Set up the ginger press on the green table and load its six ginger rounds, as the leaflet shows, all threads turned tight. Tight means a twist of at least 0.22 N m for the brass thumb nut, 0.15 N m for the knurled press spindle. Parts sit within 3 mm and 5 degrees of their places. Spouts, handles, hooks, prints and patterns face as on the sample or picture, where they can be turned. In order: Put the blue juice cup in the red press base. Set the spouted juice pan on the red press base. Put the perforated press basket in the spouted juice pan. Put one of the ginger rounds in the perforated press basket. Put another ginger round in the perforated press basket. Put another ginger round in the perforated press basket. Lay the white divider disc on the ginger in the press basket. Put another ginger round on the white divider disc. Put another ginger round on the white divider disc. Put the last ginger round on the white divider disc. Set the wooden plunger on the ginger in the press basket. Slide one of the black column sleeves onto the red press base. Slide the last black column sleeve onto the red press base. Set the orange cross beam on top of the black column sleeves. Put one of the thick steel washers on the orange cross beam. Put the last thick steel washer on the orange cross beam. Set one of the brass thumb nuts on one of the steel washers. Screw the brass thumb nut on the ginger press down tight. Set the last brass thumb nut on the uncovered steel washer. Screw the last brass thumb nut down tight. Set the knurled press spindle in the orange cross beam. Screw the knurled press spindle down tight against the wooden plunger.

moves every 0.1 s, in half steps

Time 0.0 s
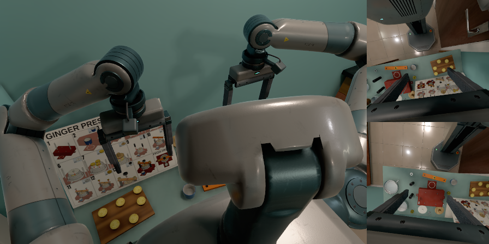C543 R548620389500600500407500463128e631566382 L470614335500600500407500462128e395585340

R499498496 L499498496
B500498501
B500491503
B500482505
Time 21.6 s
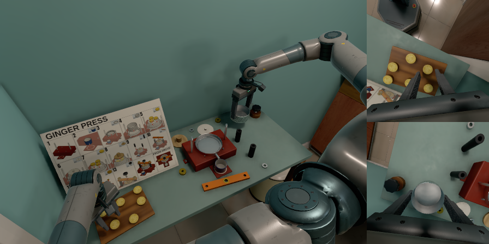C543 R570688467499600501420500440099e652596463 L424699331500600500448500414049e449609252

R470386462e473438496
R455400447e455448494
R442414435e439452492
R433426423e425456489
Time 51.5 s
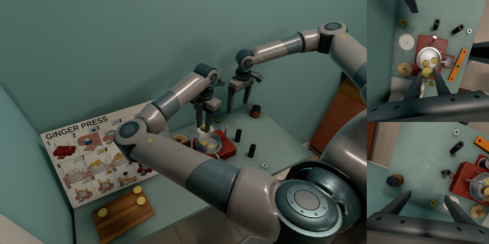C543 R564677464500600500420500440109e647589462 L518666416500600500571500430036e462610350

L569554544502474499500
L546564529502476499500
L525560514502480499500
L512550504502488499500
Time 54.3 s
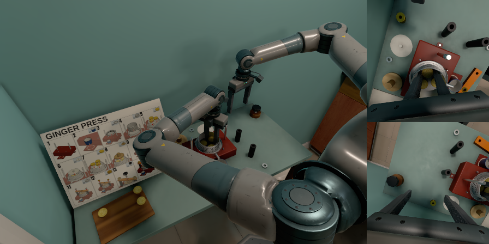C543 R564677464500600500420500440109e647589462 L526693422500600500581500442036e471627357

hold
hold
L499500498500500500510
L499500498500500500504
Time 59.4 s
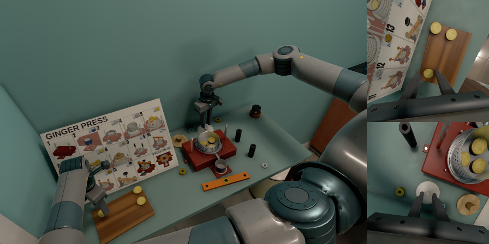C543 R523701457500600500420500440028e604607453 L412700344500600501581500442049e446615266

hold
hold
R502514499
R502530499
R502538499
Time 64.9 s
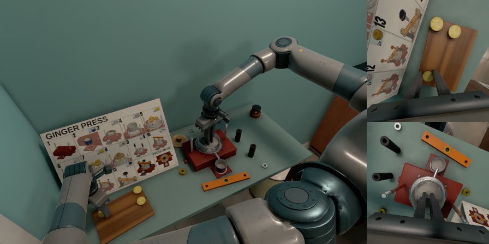C543 R523691417500600500420500440012e598596450 L412707343500600500581500442036e446616268

L504456500
L514426507
R504498499 L528402517
R504484499 L548398528
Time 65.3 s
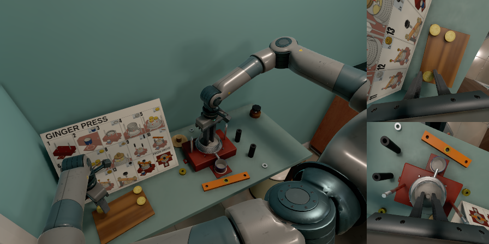C543 R523691417500600500420500440023e598596450 L414696344500600500581500442036e446613266

R504458499 L568406542
R510428509 L586424554
R524410523 L598440562
R542404541 L603452564
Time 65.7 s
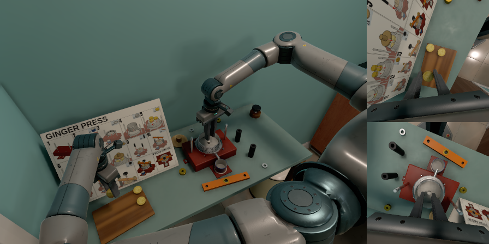C543 R524680419500600500420500440023e601590451 L427682353500600500582500442036e445610270

R559410556 L605456568
R571424571 L605456568
R580444582e592468530 L606458567e490498573
R587466588499500498527e597482528 L606458566e494492578
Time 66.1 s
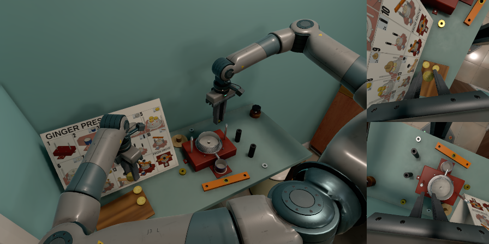C543 R536667431499600500420500440023e616582456 L446674365500600500582500442036e443610280

R588484592e597496526 L604460566
R590500591e598508524 L605460568
R588512592e596514520 L606462567
R588518592e595518516 L606464567
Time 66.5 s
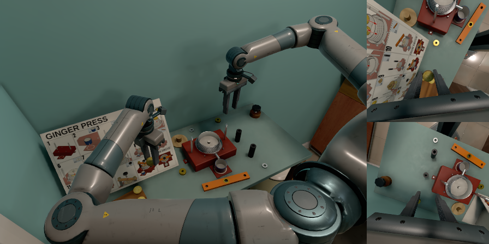C543 R552666447500600500420500440050e635582461 L465667377500600500582500442036e443609296

R585520589e584520512 L608468567
R579522580e572522508 L607472569
R567528566e558522505 L609478569
R549534547 L607484569
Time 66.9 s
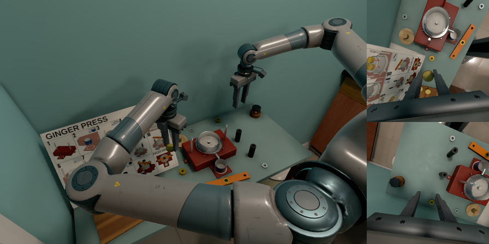C543 R566670462500600500420500440050e650585462 L484663390500600500582500442036e446608315

R529538529 L607490569
R514532514 L607500569
R506520504 L606510567
R502510499 L603524564
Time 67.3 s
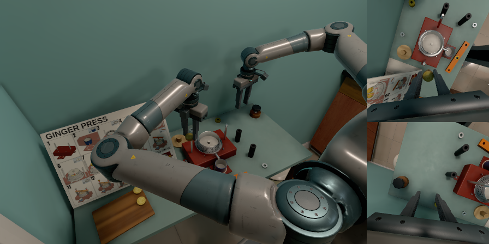C543 R570676467500600500420500440050e653589462 L503662403500600499582500442036e454609336

L596540558502500499500
L579554548
L557564535
L534564521
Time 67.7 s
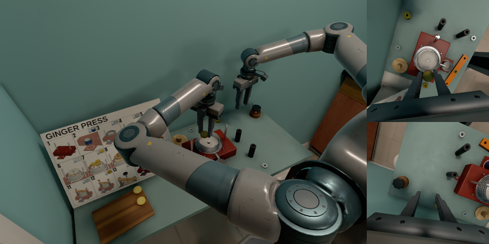C543 R570677467500600500420500440050e653589462 L519671412500600499582500442036e462614350

L516556509
L507540501
L501524497
hold
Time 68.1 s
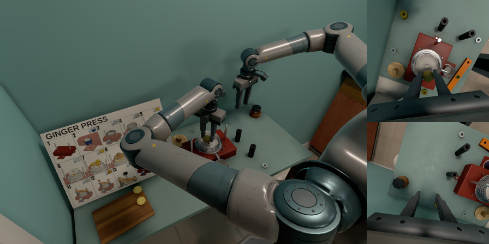C543 R570677467500600500420500440050e653589462 L521680414500600500582500442036e464620351

L499502498
hold
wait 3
R498498494 L498498494
L498500494
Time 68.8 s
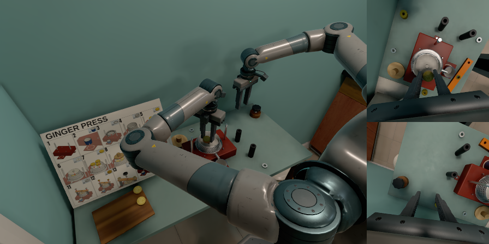C543 R570677467500600500420500440050e653589462 L520680414500600500582500442036e464620350

hold
hold
hold
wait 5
L499504496
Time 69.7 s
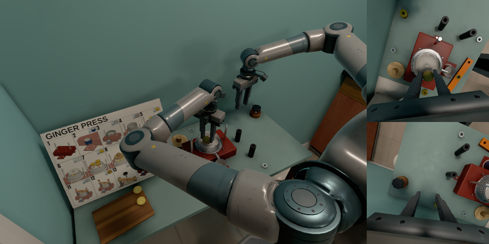C543 R569677466500600500420500440050e652589462 L520681413500600500582500442036e464620350

L499514496
L499528496
L499538496
L499540496
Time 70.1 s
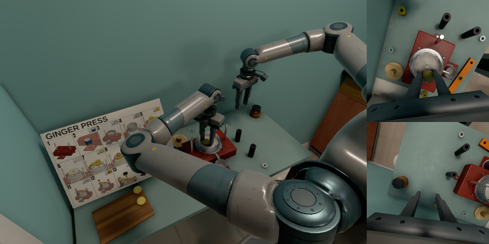C543 R569677466500600500420500440050e652589462 L520686413500600500582500442036e464623349

L499534496
L501522497
L501510497
L501504497
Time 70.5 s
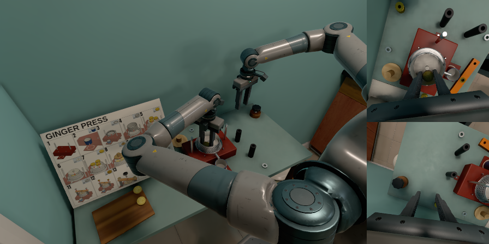C543 R569677466500600500420500440050e652589462 L520690413500600500582500442036e464625349

L501500497500500500504
hold
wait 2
L501494497
L501472497
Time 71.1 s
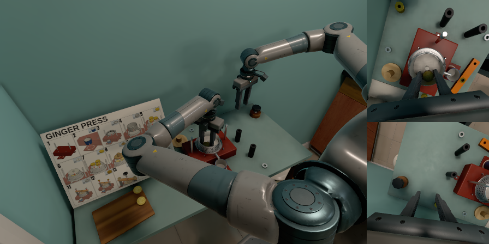C543 R569677466500600500420500440050e652589462 L520690413500600500582500442040e465626349

L499444498
L493410494500510500500
L481394486500518500500
L456396470500526500500
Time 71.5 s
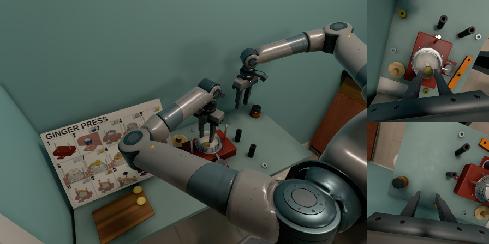C543 R569677466500600500420500440050e652589462 L519677413500600500579500438040e463618349

L432414454500530500500
L410444441500532500500
L398470433500534500509
L393490431498534501500e450484395
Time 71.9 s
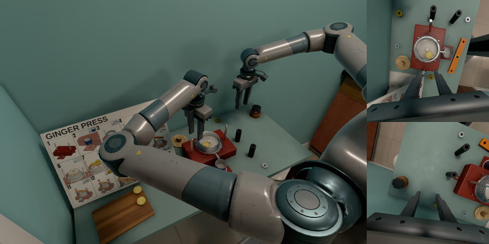C543 R569677466500600500420500440050e652589462 L504665404500600501565500424040e454611336

L392502429498534501500
L393512431498532501500
L394522433500532500500
L394530434500532500500
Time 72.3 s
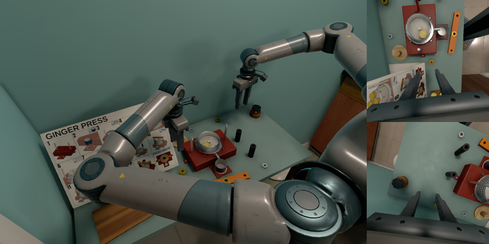C543 R569677466500600500420500440050e652589462 L484667392500600500548500412049e446610316

L396540434500532500500
L401548436498532501500
L404554437501532502500
L407560438501534502500
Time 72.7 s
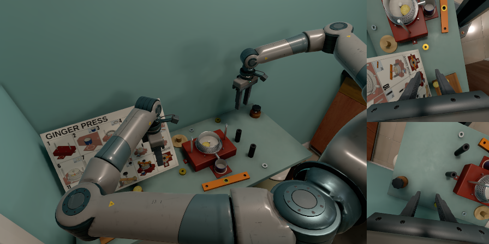C543 R569677466500600500420500440050e652589462 L466675381501600500529500404049e444612299

L407562440501534502500
L411564443501534502500
L417562447499532503500
L428560455499532503500
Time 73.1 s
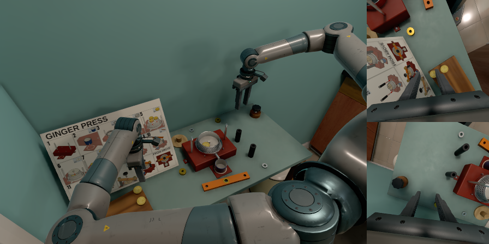C543 R569677466500600500420500440050e652589462 L449687371500600500508500400049e443615285

L445558464500532500500e503508480
L467552477500526500500
L482542488501516502500
L496528495501508502500
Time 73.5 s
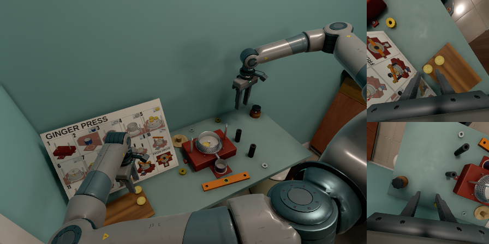C543 R569677466500600500420500440050e652589462 L441697366501600500492500400049e444617282

L499516498
hold
hold
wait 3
L504496500
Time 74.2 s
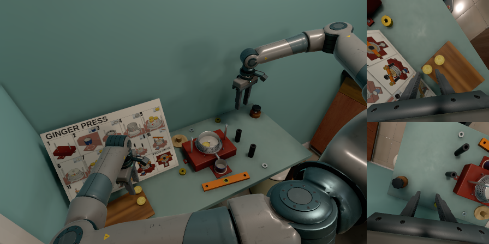C543 R569677466500600500420500440050e652589462 L440700366500600500491500400049e444617282

hold
L504496500
hold
hold
L504514500
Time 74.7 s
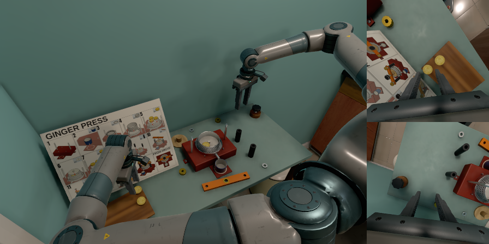C543 R569677466500600500420500440050e652589462 L440699366500600500491500400049e444617282

L506528500
L506536498
L504530499
L502520499
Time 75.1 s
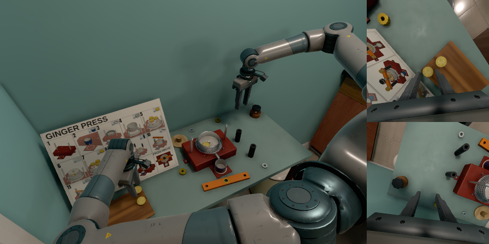C543 R569677466500600500420500440050e652589462 L441705366500600500491500400049e444620282

L502510499
hold
hold
L502498499500500500485
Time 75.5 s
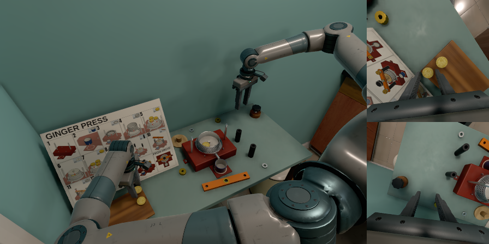C543 R569677466500600500420500440050e652589462 L441707366500600500491500400049e445620283

hold
hold
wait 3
L504494499
L506470500
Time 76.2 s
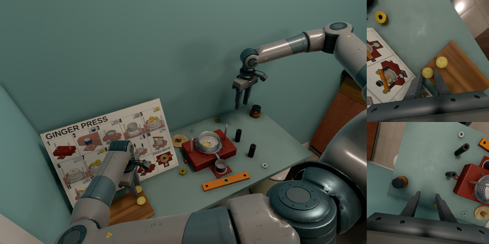C543 R569677466500600500420500440050e652589462 L441706366500600500491500400036e445620283

L516442502
L545424515
L579426525
L607440537
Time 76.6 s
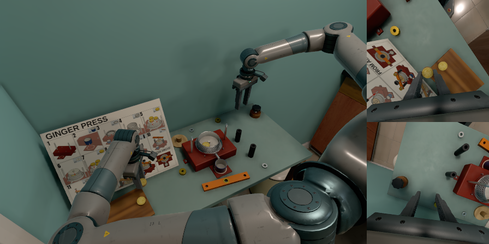C543 R569676466500600500420500440050e652589462 L450694369500600500491500400036e444617283

L621458540
L627468542e500504571
R502498499 L627472542e503502583
L627472544
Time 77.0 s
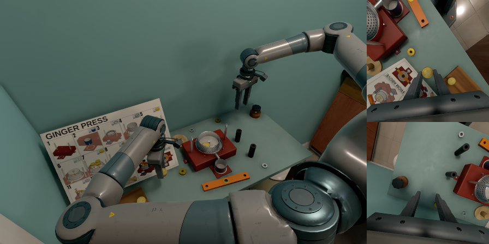C543 R569677466500600500420500440050e652589462 L472689377500600500491500400036e444617294

L627470544
L628470546
L626470551
L622470557
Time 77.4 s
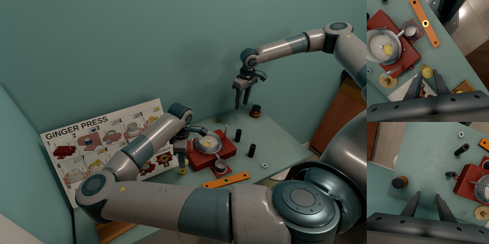C543 R569676466500600500420500440050e652589462 L495683385500600500491500400036e447619312

L618470563
L612472572
L605472581
L594472590
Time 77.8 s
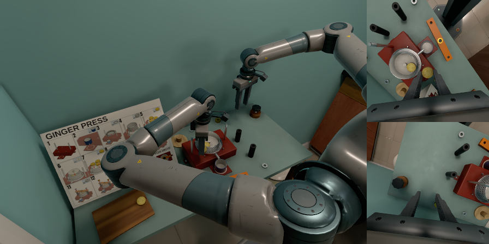C543 R569677466500600500420500440050e652589462 L515678399500600500491500400036e455619335

L581474595e563484615
L566482590
L553492578
L536512552
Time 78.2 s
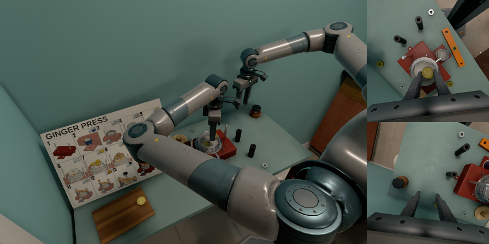C543 R570677466500600500420500440050e652589462 L527676415500600499491499400036e466617354

L520526529
L508526510
L503516501
hold
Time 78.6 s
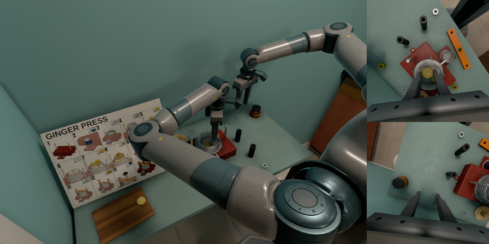C543 R569677466500600500420500440050e652589462 L528680417500600500491500400036e469619357

hold
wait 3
L499498496
L498498494
hold
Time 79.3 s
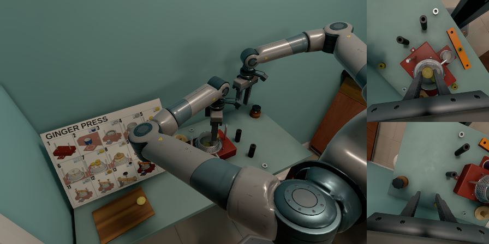C543 R569677466500600500420500440050e652589462 L528680417500600500491500400036e469619357

hold
hold
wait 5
L499508496
L497516497
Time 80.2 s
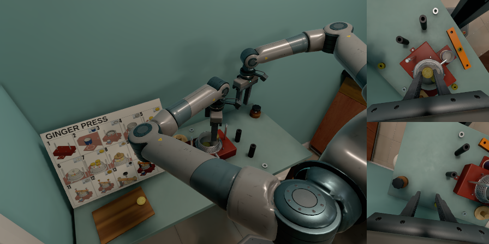C543 R569677466500600500420500440050e652589462 L528681417500600500491500400036e469619357

L499530496
L499538496
L500540496
L501534497
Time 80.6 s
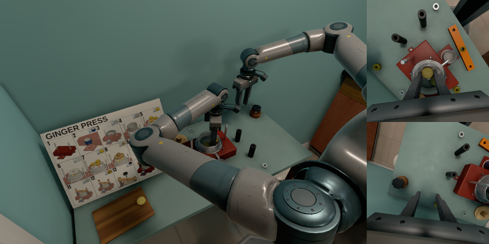C543 R569677466500600500420500440050e652589462 L528688417500600500491500400036e469623356

L501522497
L501512497
hold
L501500497500500500504
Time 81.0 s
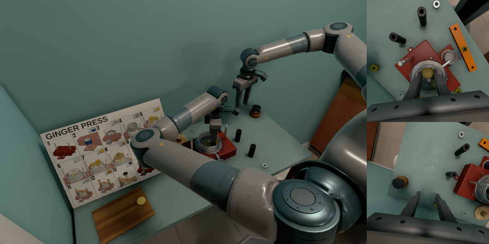C543 R569677466500600500420500440050e652589462 L528690417500600500491500400037e469625355

hold
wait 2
L499494498
L499472498
L495446493
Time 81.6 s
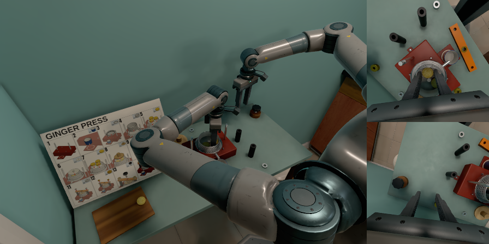C543 R569677466500600500420500440050e652589462 L528689417500600500491500400040e469624356

L482432471501504502500
L464434443500506500500
L447450416500508500500
L436466398500510500500
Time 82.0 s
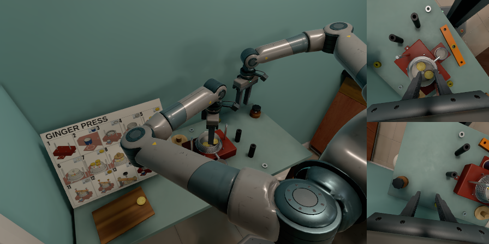C543 R570677466500600500420500440050e652589462 L523678409500600500488500401040e463618349

L429478391500510500500
L427482391500512500509
L426486394497512499500
L423492397497512499500
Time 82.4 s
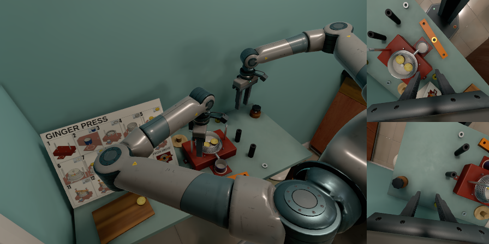C543 R569676466500600500420500440050e652589462 L509675391500600501481501402049e451615329

L416500402498510501500
L410506409498510501500
L404516416498510501500
L401524423498510501500
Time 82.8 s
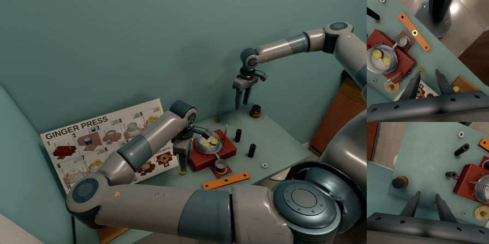C543 R569676466500600500420500440050e652589462 L493676374500600500474500403049e444614305

L397532431500510500500e492490383
L396536438500510500500e498492391
L394542443500512500500
L395546447501512502500
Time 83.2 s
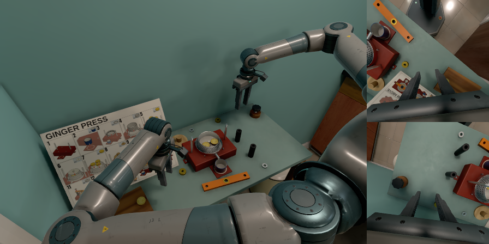C543 R569676466500600500420500440050e652589462 L474682363501600500468501405049e443613283

L396546451499512503500
L402544455499510503500
L416544462501510502500
L434546468501510502500
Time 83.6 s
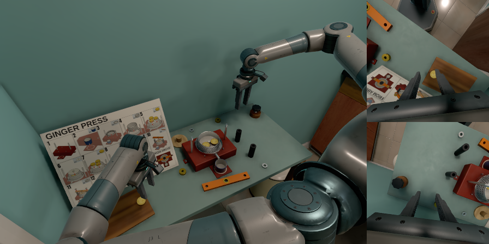C543 R569676466500600500420500440050e652589462 L455691355501600500461500408049e445614271

L457546478501508502500
L478540487
L492528497501502502500
L500514500
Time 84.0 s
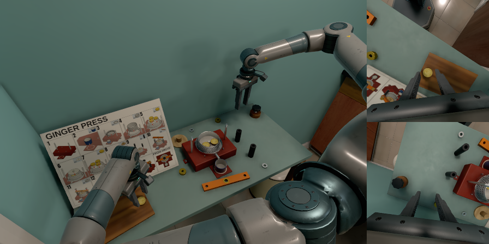C543 R569676466500600500420500440050e652589462 L449699352500600500458500409049e445615268

L503504501
L504500500500500500500
L504498499
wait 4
L505496502
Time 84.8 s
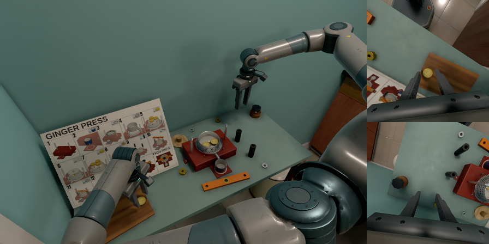C543 R569676466500600500420500440050e652589462 L449700352500600500457500410049e445616268

hold
hold
hold
L504514499
